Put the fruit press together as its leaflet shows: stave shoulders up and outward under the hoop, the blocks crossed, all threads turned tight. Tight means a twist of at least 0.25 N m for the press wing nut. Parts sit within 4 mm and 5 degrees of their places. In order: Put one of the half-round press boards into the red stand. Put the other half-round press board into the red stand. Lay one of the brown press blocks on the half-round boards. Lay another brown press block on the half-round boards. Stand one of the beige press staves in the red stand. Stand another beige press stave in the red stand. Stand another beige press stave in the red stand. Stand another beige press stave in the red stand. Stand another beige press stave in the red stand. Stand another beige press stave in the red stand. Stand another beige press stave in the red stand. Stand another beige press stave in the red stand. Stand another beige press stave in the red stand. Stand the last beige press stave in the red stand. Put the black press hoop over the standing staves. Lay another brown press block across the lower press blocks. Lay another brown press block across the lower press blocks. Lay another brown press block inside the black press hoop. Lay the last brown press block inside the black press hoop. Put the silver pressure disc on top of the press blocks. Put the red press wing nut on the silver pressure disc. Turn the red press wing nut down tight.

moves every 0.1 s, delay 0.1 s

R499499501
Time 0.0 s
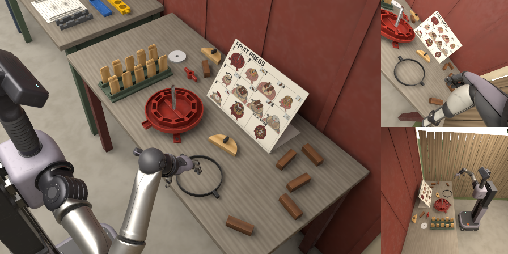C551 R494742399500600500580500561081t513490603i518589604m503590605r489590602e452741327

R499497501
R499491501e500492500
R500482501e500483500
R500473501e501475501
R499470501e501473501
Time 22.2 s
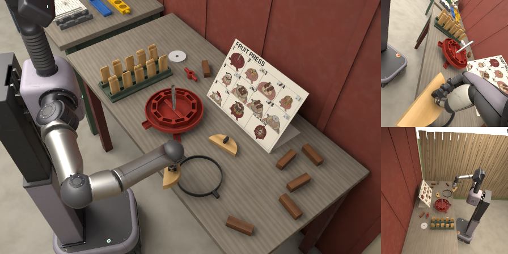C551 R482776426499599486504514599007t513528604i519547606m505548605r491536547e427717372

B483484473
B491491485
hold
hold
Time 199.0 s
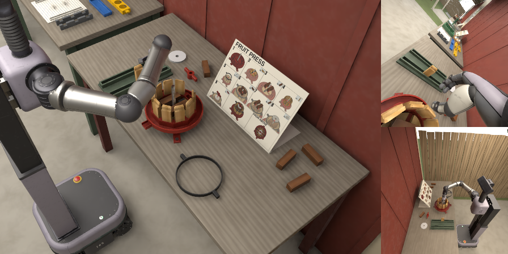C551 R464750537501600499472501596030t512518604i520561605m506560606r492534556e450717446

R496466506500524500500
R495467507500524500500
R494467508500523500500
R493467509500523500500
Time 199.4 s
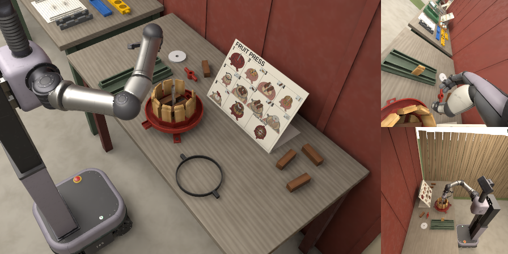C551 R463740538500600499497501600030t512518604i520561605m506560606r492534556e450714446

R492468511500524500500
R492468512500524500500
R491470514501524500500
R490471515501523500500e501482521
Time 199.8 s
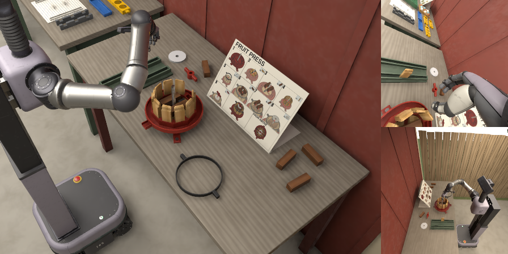C551 R460727542500600499529501596030t512518604i520561605m506561606r492534556e450705450

R488473518500524500500
R486475520500524500500
R485480523500524500500
R483485525500523499500
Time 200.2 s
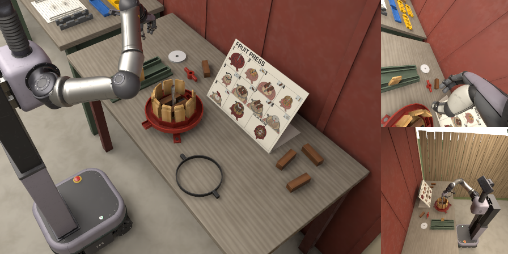C551 R456718548499600499555501583030t512518604i520561605m506561606r492534556e450698460

R482493527500523499500
R482501528500524500500
R483509527500524500500e494489537
R484515525500524500500e494493537
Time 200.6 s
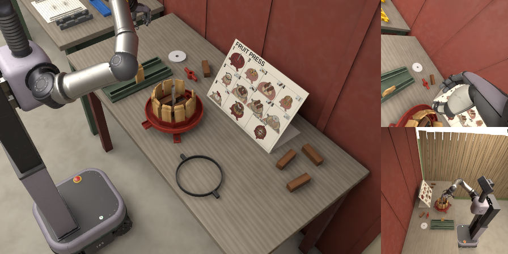C551 R451716556499600499574501567030t512518604i520561605m506561606r492534556e448692469

R485521522500523499500e494496535
R486524520500523499500e493498534
R488526517500523499500
R489528515500524500500
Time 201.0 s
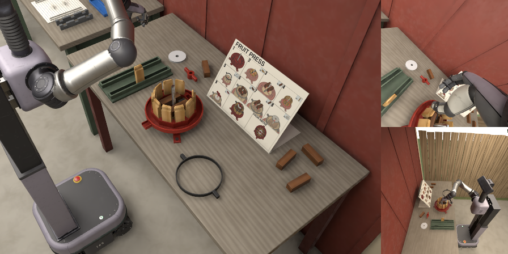C551 R447722564500600499590501544030t512518604i520561605m506561606r492534556e446690482

R491529513501524500500
R491530512501524500500
R492531510500523499500e488500529
R493532509500523500500e485497528
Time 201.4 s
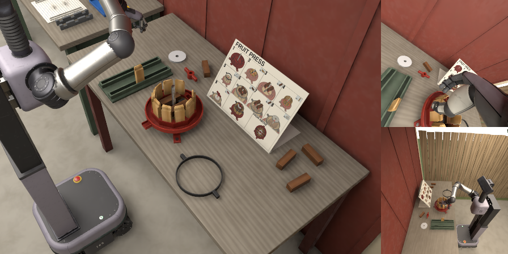C551 R443732569499600500599501516030t512518604i520561605m506561606r492534556e443691492

R494531508500523500500e484496527
R495531507500524500500e483498527
R495531506500524499500e484502527
R496532506500523499500e486508527
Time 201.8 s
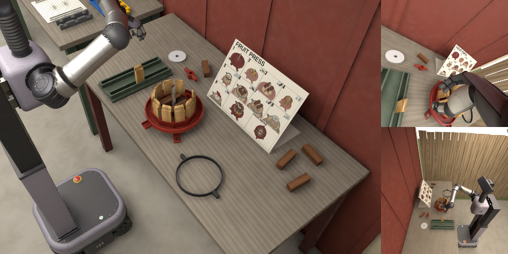C551 R441745572499600500599501484030t512518604i520561605m506561606r492534556e436690505

R496532505500523500500e485509526
R497533504500523500500e486512525
R497533503500524500500
R497533503500524500500
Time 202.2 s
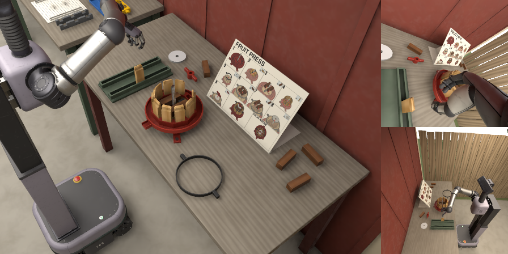C551 R440757574499600500590501457030t512518604i520561605m506561606r492534556e431695513

R497533502500523500500
R497533501500523500500e489520520
R498532501500523499500
R498531501500522499500
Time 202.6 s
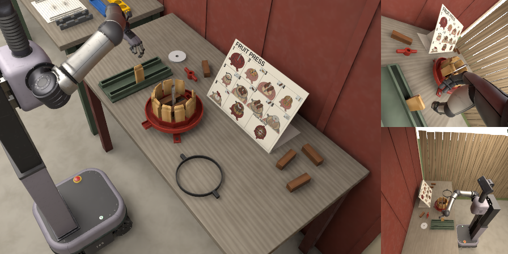C551 R440767575499600500576501435030t512518604i520561605m506561606r492534556e429701519

R499528501500517500500
R499523500500511500500
R500514499
R499506499
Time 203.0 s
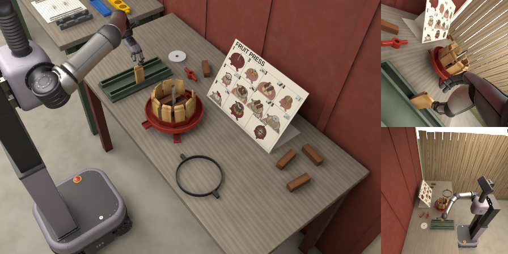C551 R440778575499600500560500420030t512518604i520561605m506561606r492534556e426708524

hold
hold
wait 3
R500499499
hold
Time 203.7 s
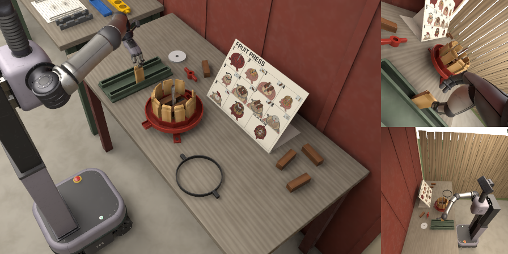C551 R440779575499600500559500419030t512518604i520561605m506561606r492534556e426709524

hold
hold
R499507499500501500500t500501500i500499500m500499500
R499515499t501505499i500497499m500497499r500500499
R499521499t500501500i500499500m500499500r500499500
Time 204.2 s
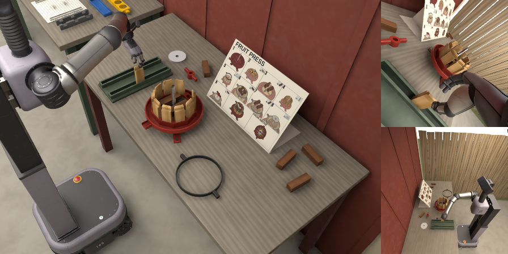C551 R440780575499600500559500419030t512518604i520561605m506560606r492534556e426710524

R499523499500500499500i500499500
R499520499
R499517499e500512501
R499509499e501508500
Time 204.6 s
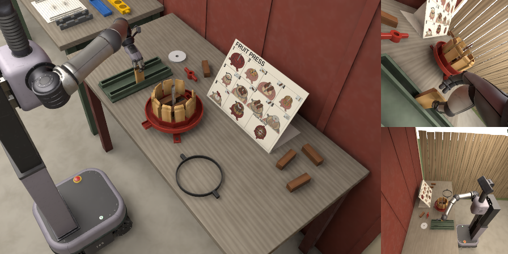C551 R440788575500600500558500419027t513520604i520559605m506559605r492533556e425714525

hold
hold
hold
hold
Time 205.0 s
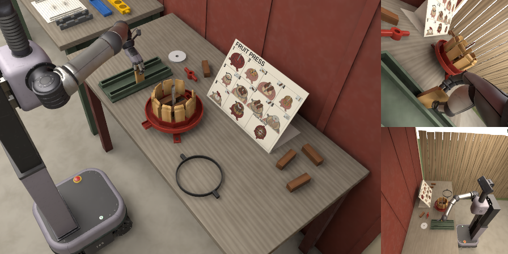C551 R440790575500600500558500419027t512520604i520559605m506559606r492533556e425716526

Rt500504500i500495500m500494500
hold
Rt500504500i500495500m500494500
Rt500504500i500495500m500494500
Rt500504500i500495500m500494500
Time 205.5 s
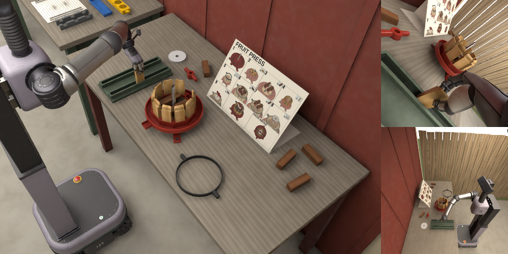C551 R440790575500600500558500419016t513524604i520553605m506552606r492533556e425716525

Rt500504500i500495500m500494499
Rt500499500i500495500m500500499
Rt500505498i500498499m499497498
Rt501513496i499496498m499494497r500500498
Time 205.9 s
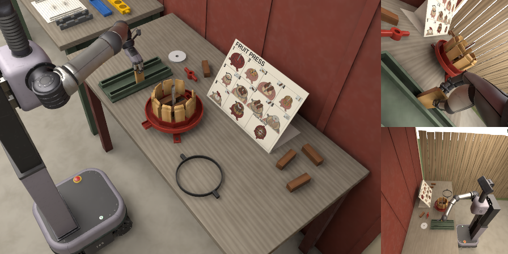C551 R440790574500600500558500419014t512523605i520549606m506550606r492533556e425716525

Rt502519494i498494497m499491497
Rt502518494i498493497r500500497
hold
Rr500500498
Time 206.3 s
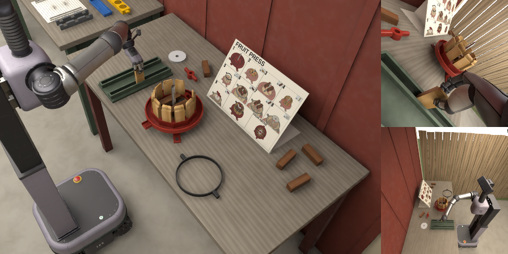C551 R440790574500600500558500419011t513526604i519550605m505549606r492533553e425716525

R499500500m500491496r500500498
Rr500500498
hold
Rt501516495i499492497r500500498
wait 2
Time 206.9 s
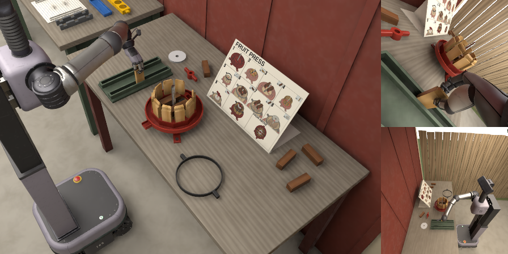C551 R440790574500600500558500419011t513526604i520550605m505549606r492533550e425716526

Rr500501499
hold
hold
Rr500501499
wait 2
R500484499
R501467499501497500500m499492496r499501499
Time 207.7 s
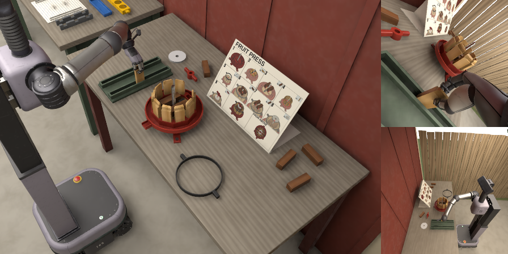C551 R440790574500600500558500419011t513526604i520549605m505549606r492535548e425716526

R507451495501491500500e511463484
R513445490500484500500e515458476
R520443486500479500500e517457470
R525444484500477500500e517458465
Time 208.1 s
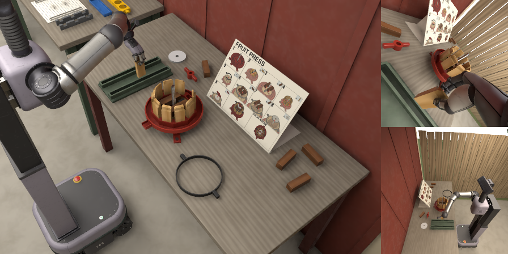C551 R444772572500600500571500429011t513526604i520549605m505549605r491536547e430701518

R529446482500477500500e516461461
R531448480500477500500e515465459
R532450479500477500500t500517494e514470456
R533452478499478500500e512475455
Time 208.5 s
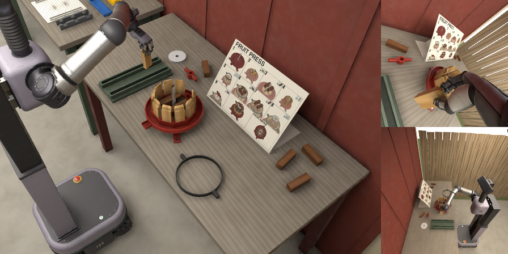C551 R453755566500600501586501449011t513526604i520549605m505549605r491536547e434691508

R535454478499478500500e511479454
R537455477500478500500e510483453
R539457476500477499500e510488452
R541460474500477499500
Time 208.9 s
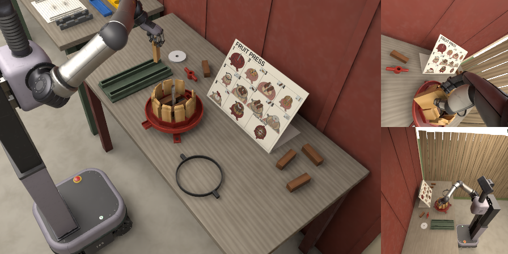C551 R468738558500600500597501477011t512526604i520549605m505549605r491536547e439682487

R543465473500477499500
R545470472500477500500
R547480471500478500500e510510459
R548492470500478500500e512517463
